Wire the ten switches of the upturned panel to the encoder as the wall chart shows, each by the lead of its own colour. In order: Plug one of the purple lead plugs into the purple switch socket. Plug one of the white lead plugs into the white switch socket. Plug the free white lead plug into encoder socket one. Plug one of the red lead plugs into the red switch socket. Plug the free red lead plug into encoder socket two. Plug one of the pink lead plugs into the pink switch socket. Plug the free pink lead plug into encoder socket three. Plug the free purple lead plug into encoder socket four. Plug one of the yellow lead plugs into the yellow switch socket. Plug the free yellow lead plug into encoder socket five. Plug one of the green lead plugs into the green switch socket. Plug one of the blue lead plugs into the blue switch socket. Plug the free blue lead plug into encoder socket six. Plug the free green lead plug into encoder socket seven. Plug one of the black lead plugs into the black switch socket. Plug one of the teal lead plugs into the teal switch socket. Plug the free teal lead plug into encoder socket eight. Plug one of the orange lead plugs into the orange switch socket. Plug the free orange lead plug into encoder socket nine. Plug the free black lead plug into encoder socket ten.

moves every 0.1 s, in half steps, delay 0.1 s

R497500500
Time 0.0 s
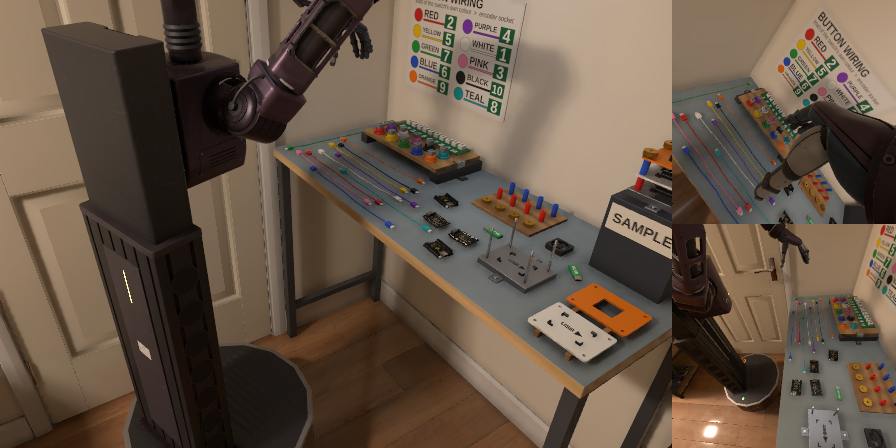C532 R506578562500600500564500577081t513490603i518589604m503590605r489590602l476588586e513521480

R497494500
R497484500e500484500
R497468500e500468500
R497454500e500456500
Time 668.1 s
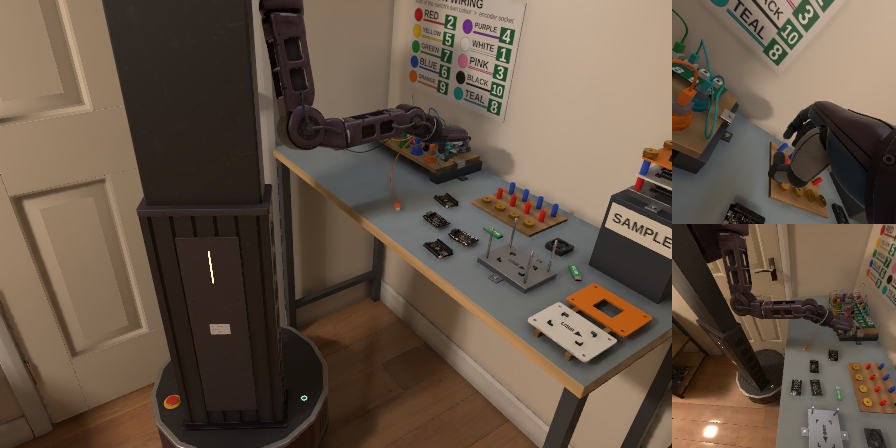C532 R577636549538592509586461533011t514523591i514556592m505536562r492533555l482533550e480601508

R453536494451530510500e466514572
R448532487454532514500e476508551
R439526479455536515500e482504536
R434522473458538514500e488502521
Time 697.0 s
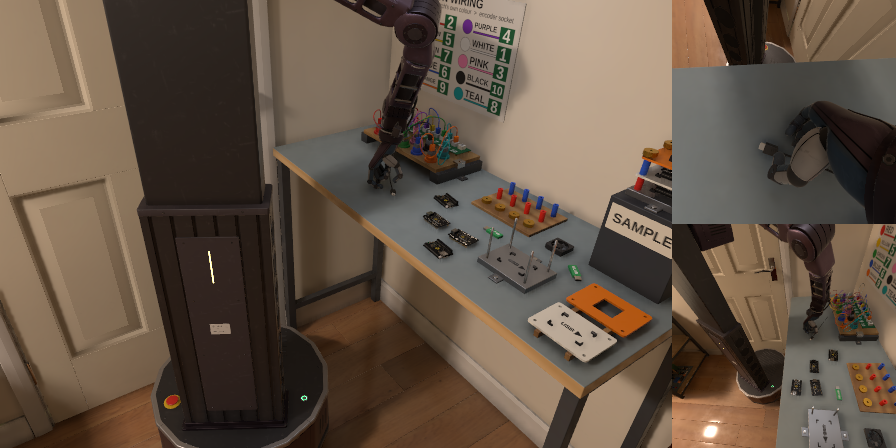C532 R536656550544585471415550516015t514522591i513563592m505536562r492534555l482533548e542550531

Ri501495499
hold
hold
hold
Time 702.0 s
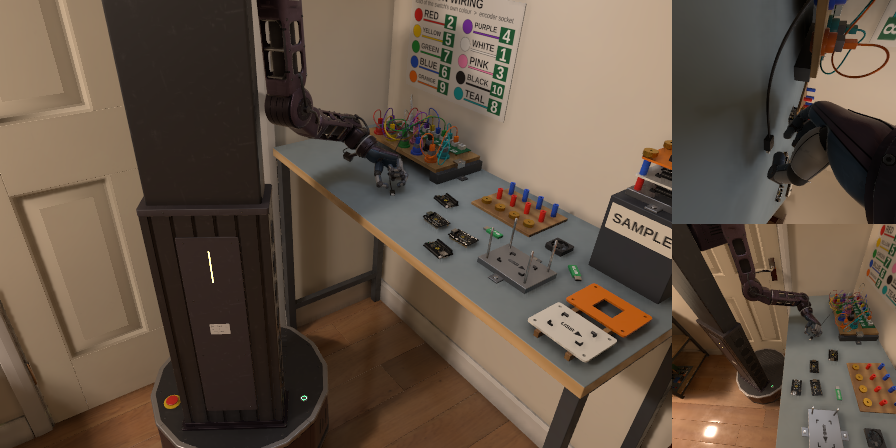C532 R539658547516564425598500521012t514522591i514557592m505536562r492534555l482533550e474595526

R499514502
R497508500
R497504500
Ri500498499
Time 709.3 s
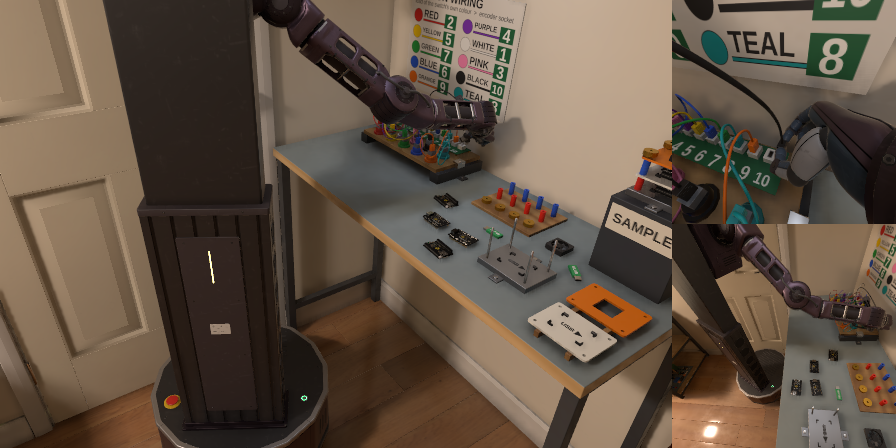C532 R594641591465576555584500554003t515527590i515549590m505538552r491537547l482535543e531592528

hold
hold
hold
hold
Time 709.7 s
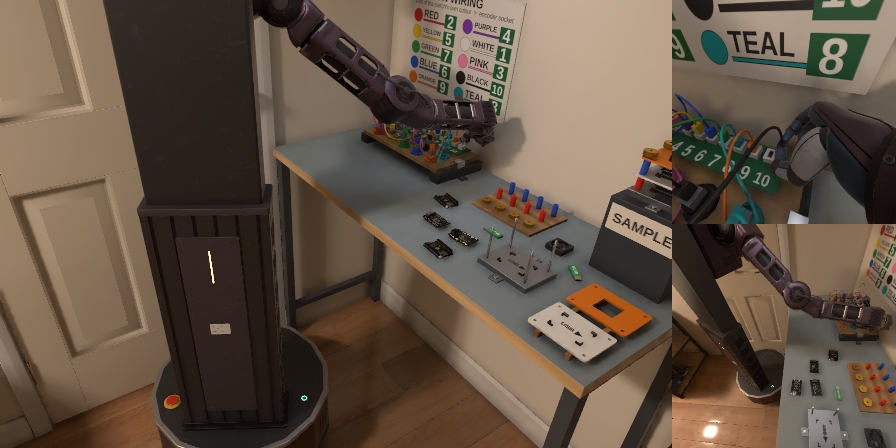C532 R594641591465576555584500554003t515527590i515549590m505538552r491537547l482535543e531592528

Rt499507497i501493496
hold
hold
hold
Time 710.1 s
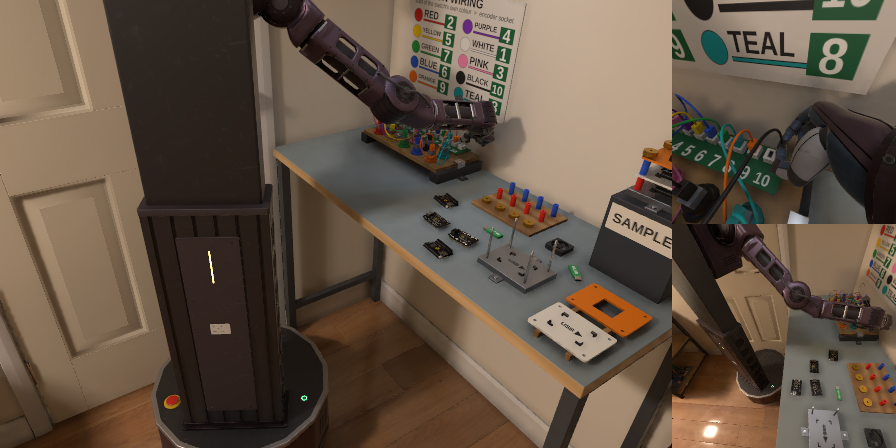C532 R594641591465576555584500554003t514527590i515549590m505538552r491537547l482535543e531592528

R495502504503502500500
R493504507504504501500
R487502511504504501500
R484498516
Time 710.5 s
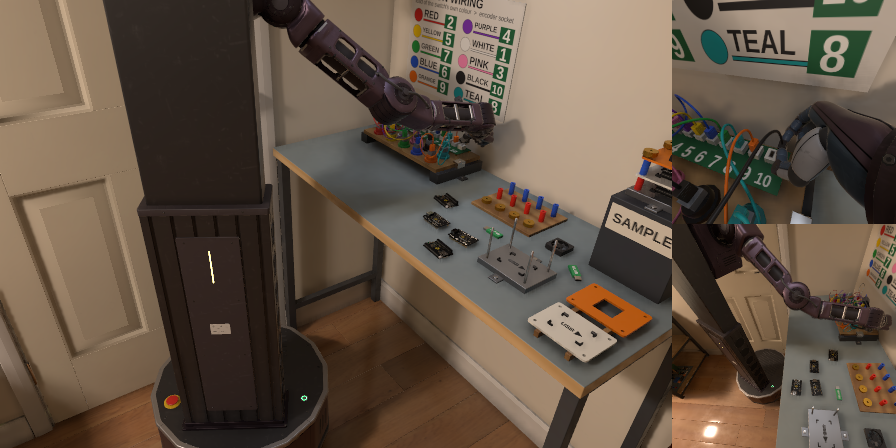C532 R594642592466575556585499553003t513527590i515549590m505538552r491537547l482535543e531593528

R485500514
R489500512
hold
hold
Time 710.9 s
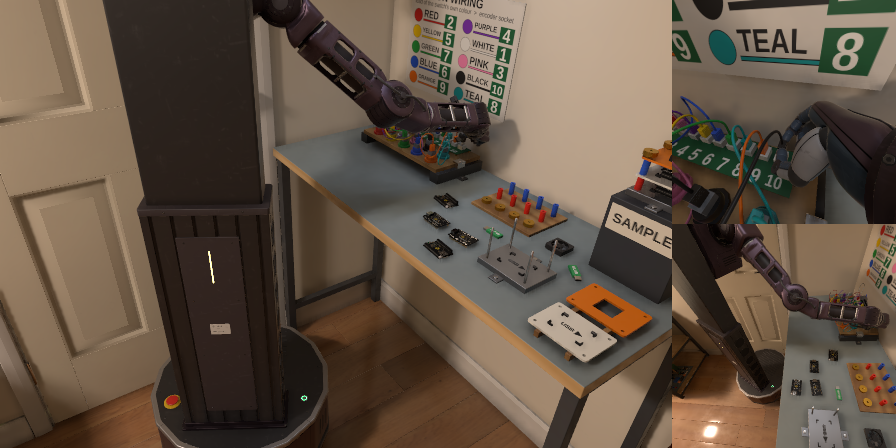C532 R592642595466575557586499552003t513527590i515549590m505538552r491537547l482535543e529594527

hold
R497502500502502501500
R497504500500504503500
R497506500
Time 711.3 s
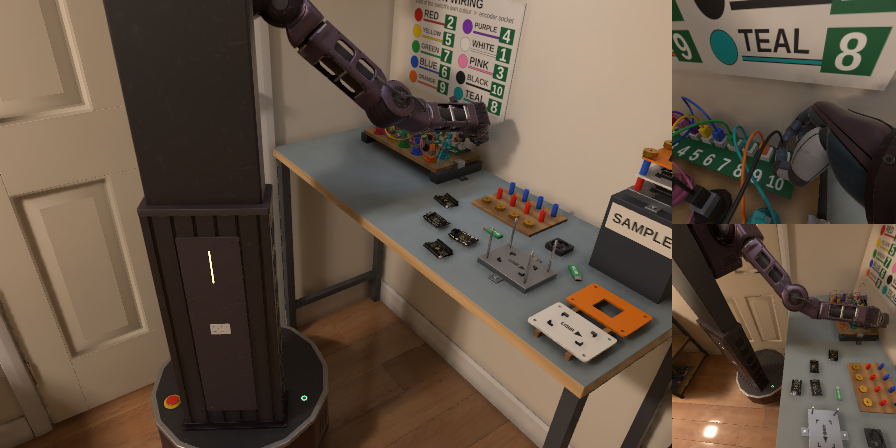C532 R592642595466574558586499551003t513527590i515549590m505538552r491537547l482535543e529594528

R497504500500498500500
R497504500498492499500
R498504503497486498500
R498504503495486497500
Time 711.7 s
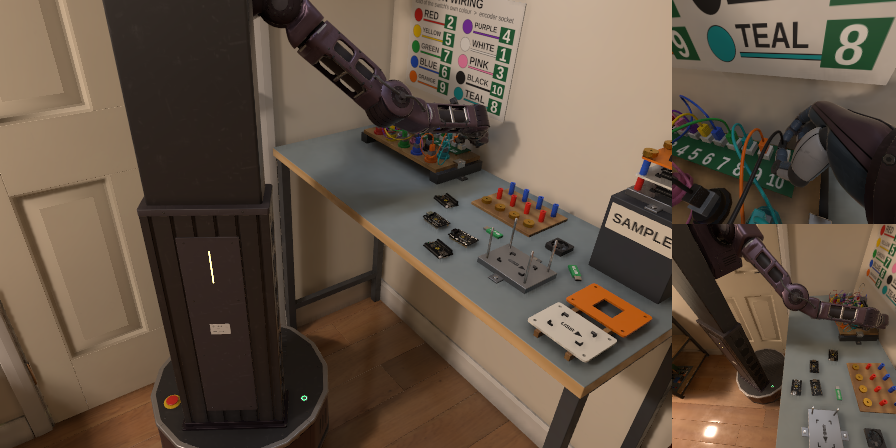C532 R592643595465574557585499552003t513527590i515549590m505538552r491537547l482535543e529594529

R496502502495490497500t502508497i502492496
R494504501495496497500t502510496i502491495
R494504501497500498500t502512495i502489494
Rt502513494i502488493
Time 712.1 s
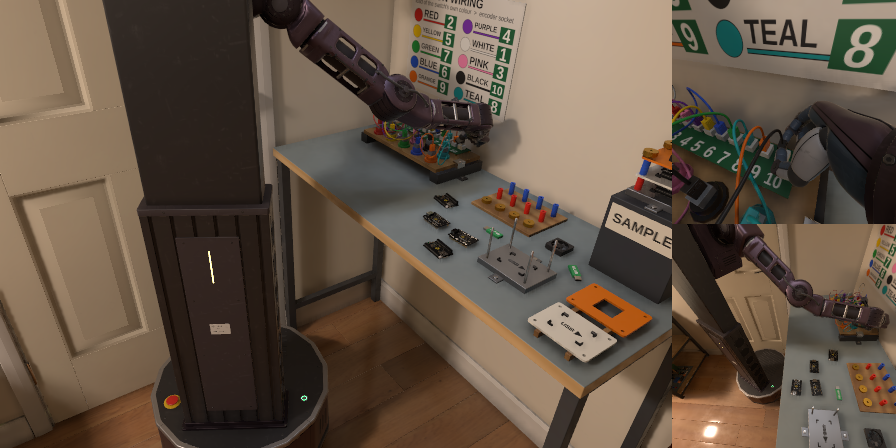C532 R592644595463577553581499558003t514527590i516549590m505538552r491537547l482535543e531592532

R496502502498502499500t502515492i502487491
Rt502516491i501485490
hold
hold
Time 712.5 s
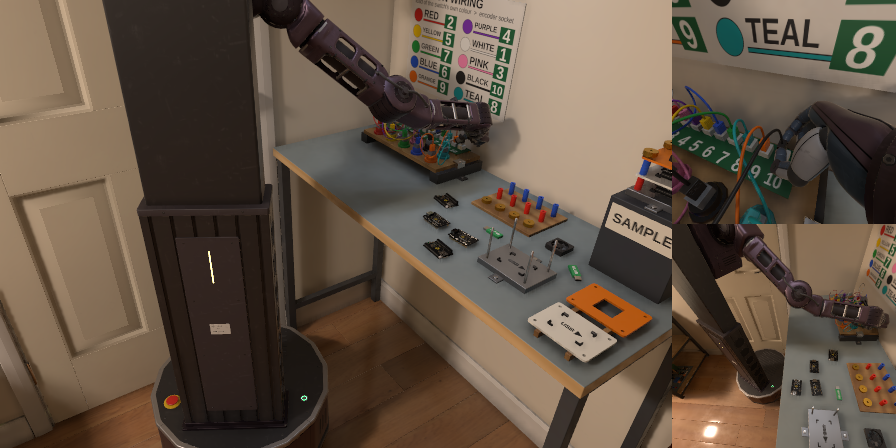C532 R592644595464577552582499557003t514527590i515549590m505538552r491537547l482535543e531592531

hold
R496506499503502502500t503520488i503483488
R496508499505506503500t504523485i504480485
R494508501498504499500i504480484
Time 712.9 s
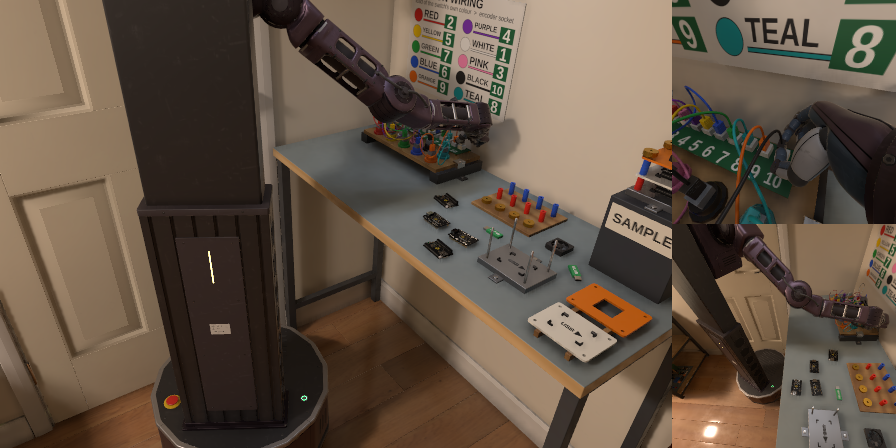C532 R592644595464577553582499557003t514527590i516549590m505538552r491537547l482535543e531593531

R493508503490498493500t503524484
R493508503489494492500
R493510503491492496500
R496510499502496504500
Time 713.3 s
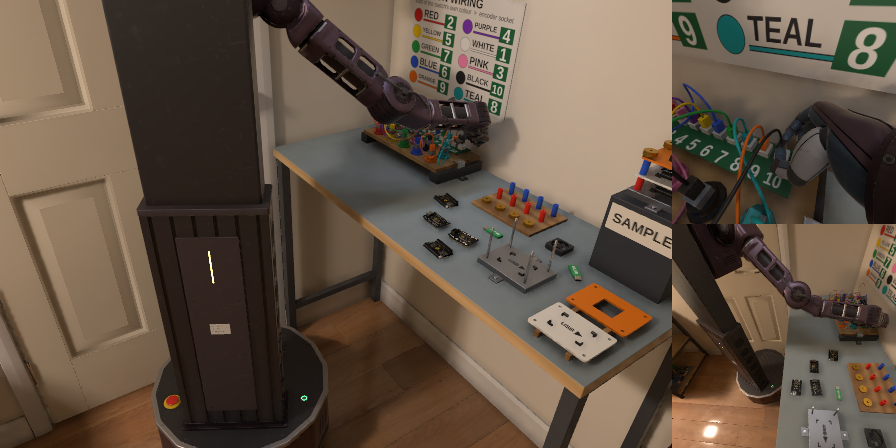C532 R592644595467580551582498557003t515528590i516549590m505538552r491537547l482535543e531593530

R497512498515502510500
R497512498518510513500
R495512497513514509500
R493510500503510502500
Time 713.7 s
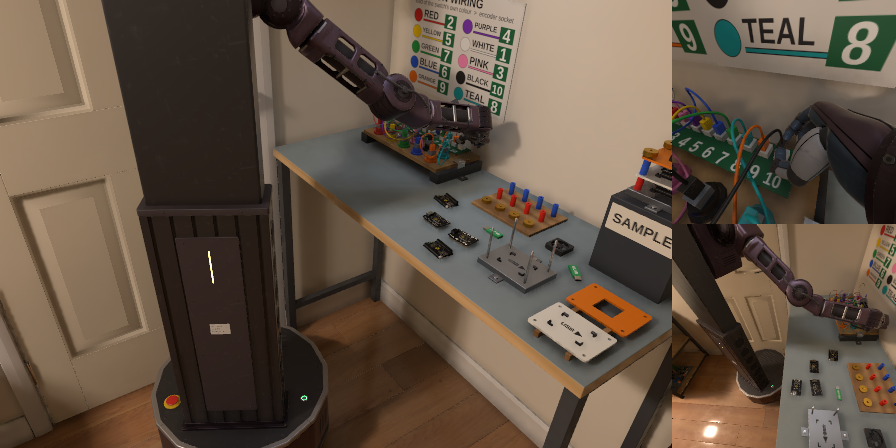C532 R592644595464574556583498556003t515528590i516549590m505538552r491537547l482535543e531592533

R493508503495502497500
R493508503492498497500
hold
hold
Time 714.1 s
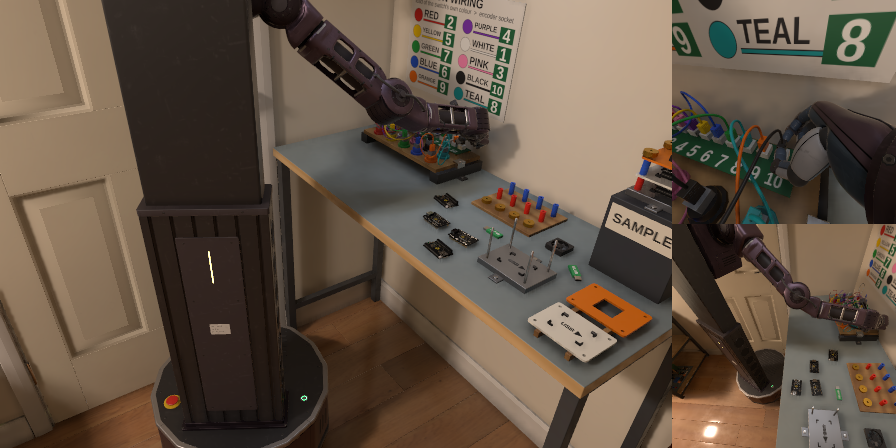C532 R592644595466575557584498554003t515528590i516549590m505538552r491537547l482535543e530594531

R494508501497498500500
R494508501497496500500
R495510504491490496500
R494510505483488490500
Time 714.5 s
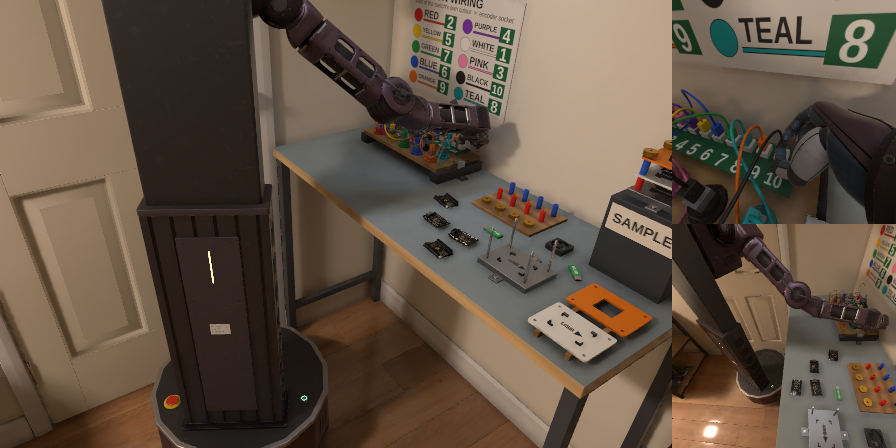C532 R592644595465575556584498555003t515528590i516549590m505538552r491537547l482535543e530593531

R494510505483488490500
R493512503489490495500
R496512499502494504500
R497514498514502512500
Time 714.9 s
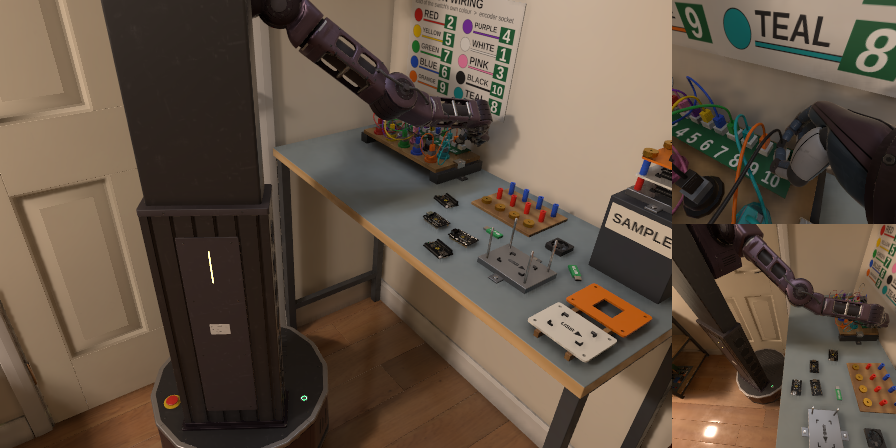C532 R592645595466582546579499561003t515528590i516549590m505538552r491537547l482535543e532591533

R497514498518510513500
R495514497513514509500
R494512501502510504500
R493506503494502498500
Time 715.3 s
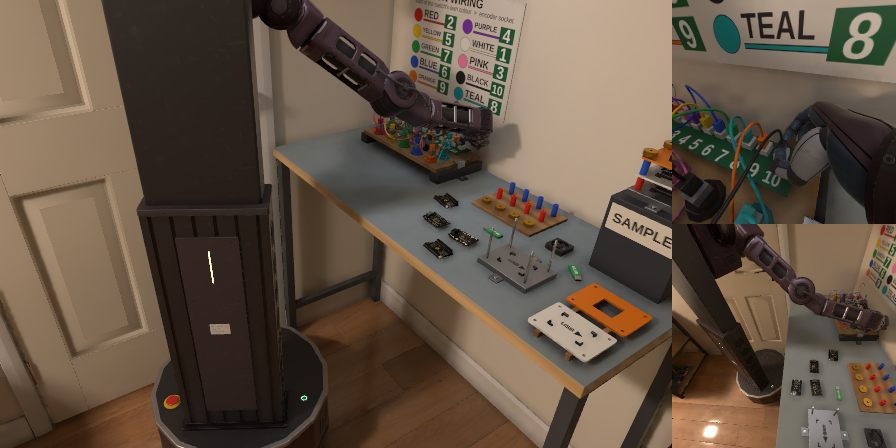C532 R592645595463574556582498557003t515528591i516549590m505538552r491537547l482535543e532592535

R493506503493498495500
R494508501497500498500
hold
R494508501
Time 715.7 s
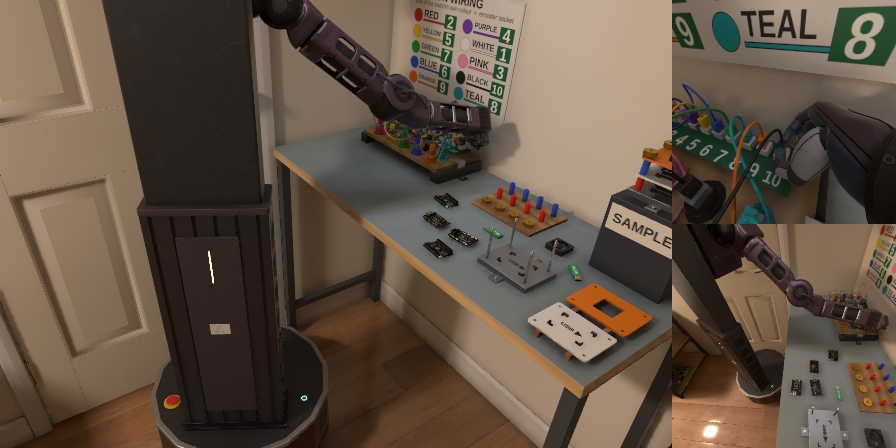C532 R592645595464576554582498557003t515528591i516549590m505538552r491537547l482535543e531592533

hold
R494504501t501513493i502488494
R497502500500500500500t500501500i500499500
R497500500t500498500i500502500
Rt500497500i499503500
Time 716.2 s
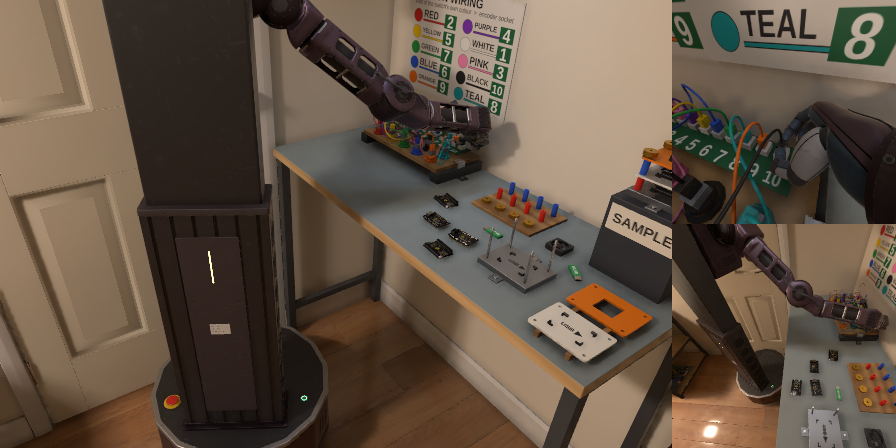C532 R592646595464576554582498557003t515527591i516549590m505538552r491537547l482535543e531593533

R496498502
hold
R500496497
R504492491501500498500m500500501r500500501l500500501
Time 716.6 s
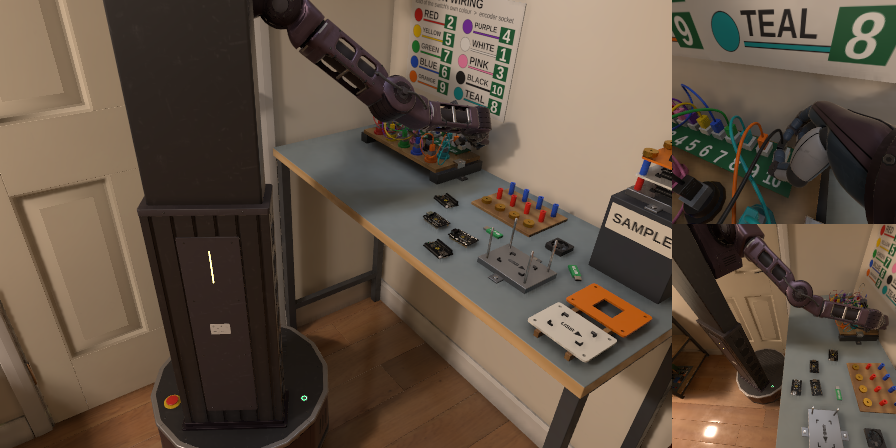C532 R592646595464576554582498557007t515525591i515552590m505538552r491537547l482535543e531593533

R511484481t500499500i500502501m500499505r500498503l500499503
R515476472m500498506r500499503
R515468464504502501500t498489501i498513501m500499506r500498505l501498503
R509458463516506499500t498487501i498514500m500500505r500500503l501499503
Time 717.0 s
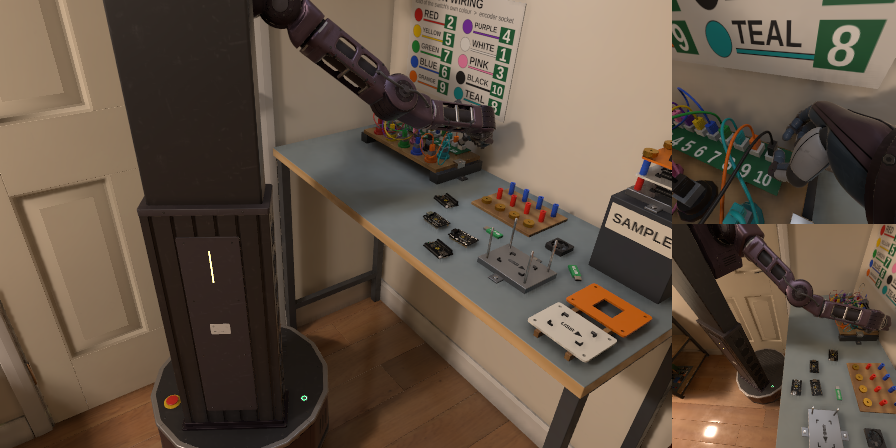C532 R594643592465576554582498557008t515524591i515553591m505537556r491535549l482534545e532591531

R502448455527508500500t498489501i498512500r500500503l501499503
R496432443536512501500t499495499i499509500m500500503r500500502
R485426428537512504500t499498499i499503500
R471422416531512505500i500501500r500500501l500500501
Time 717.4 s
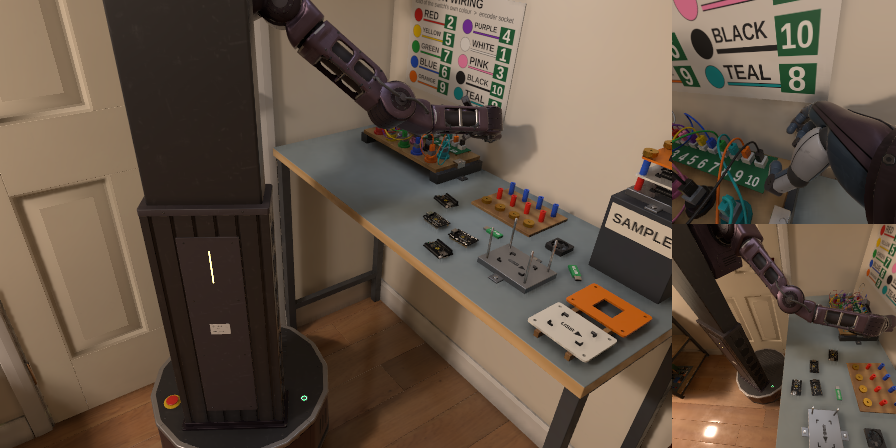C532 R596633583468566568585489551027t513512592i513567591m505537561r491535553l482533548e529594521

R454428409520508509500r500500501l500500501e446510400
R435442408505506513500l500500501
R416468414493504517500
R401494422487504515500r500499501
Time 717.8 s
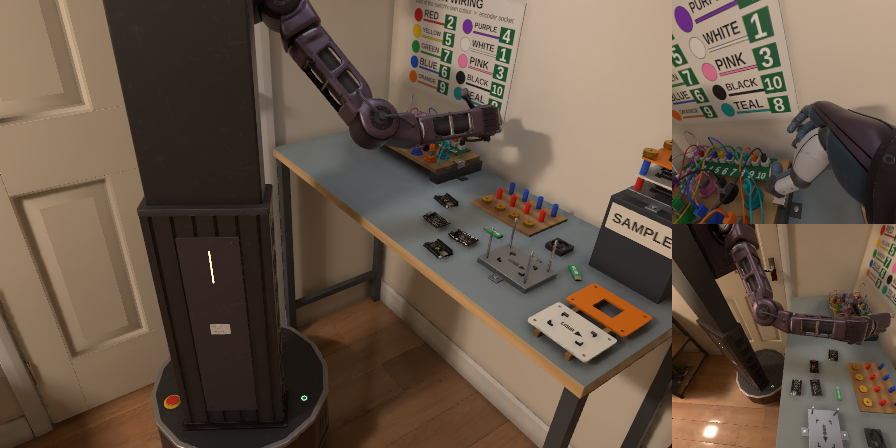C532 R588619565470555578589488543029t512511591i513568591m505536562r492535554l482533549e518596500

R392522438489502512500
R389544453491502509500
R396560470
R406566485
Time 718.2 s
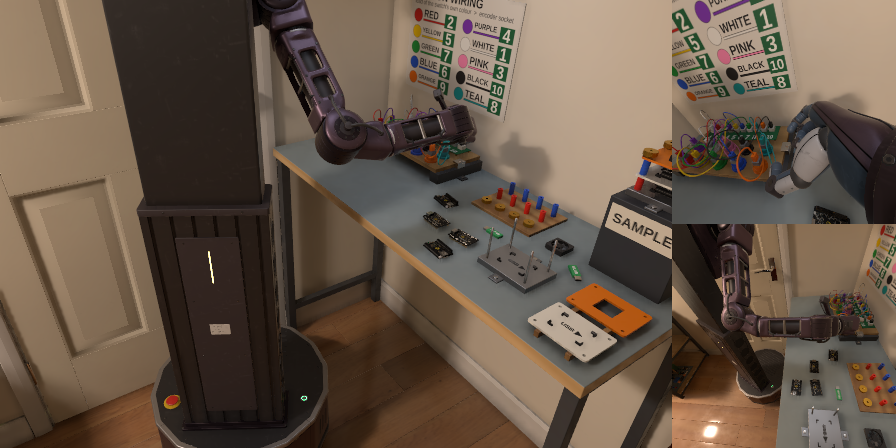C532 R568621552468559574591498541029t512511591i513568591m505536562r492534555l482533550e499597484

R416564497
R429556504
R444544510
R458534512
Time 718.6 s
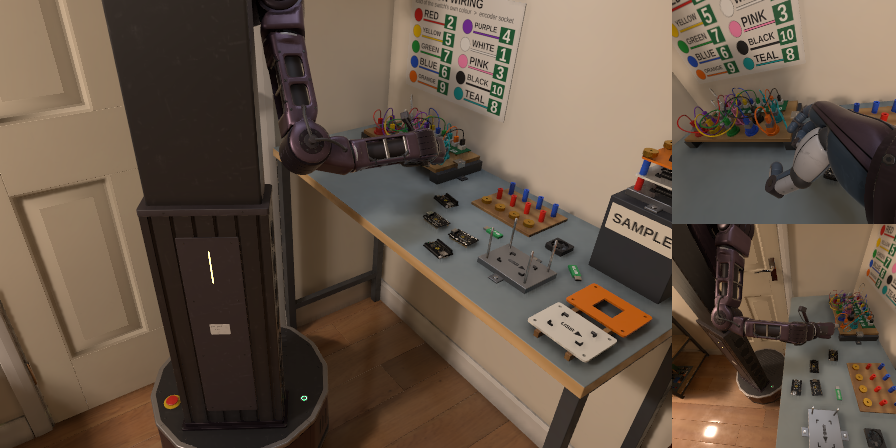C532 R551634550467559574591499541029t512511591i513568591m505536562r492534555l482533550e483602483

R473520510
R485508507
hold
hold
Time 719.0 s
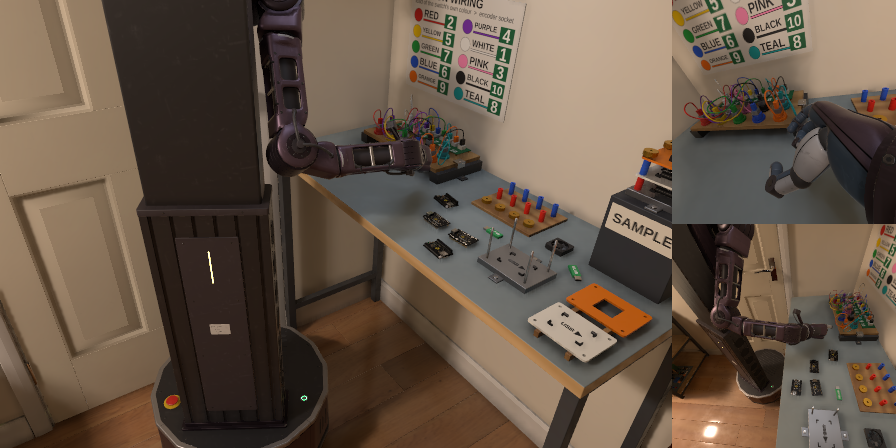C532 R545639551467559574591499541029t512511591i513568591m505536562r492534555l482533550e478604484

R499500502
hold
hold
hold
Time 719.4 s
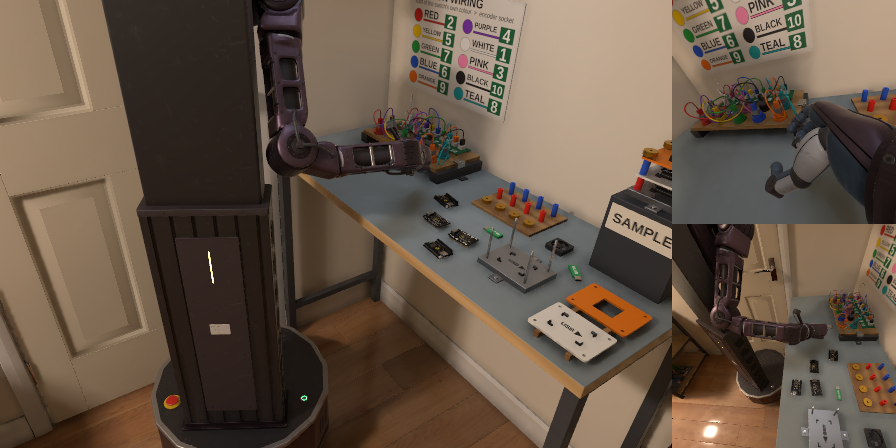C532 R546639551467559574591499541029t512511591i513568591m505536562r492534555l482533550e478604484

hold
hold
hold
hold
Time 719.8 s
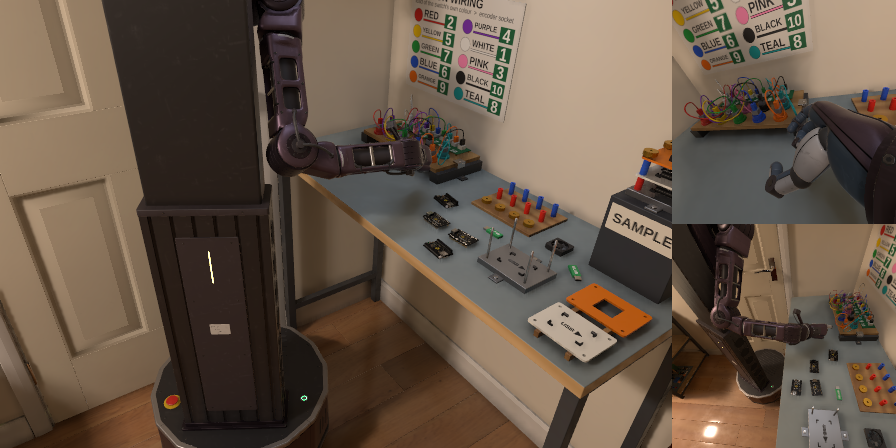C532 R546639551467559574591499541029t512511591i513568591m505536562r492534555l482533550e478604484

done
